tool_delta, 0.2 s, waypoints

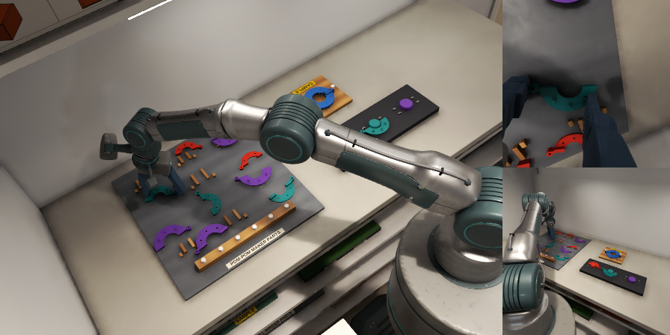R -395 1045 761, -23 97 -1, -97 -23 -2, 78. Base. Camera 1074, -9 78 61, 99 11 0

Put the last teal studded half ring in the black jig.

R500503485499500500497 B501500500
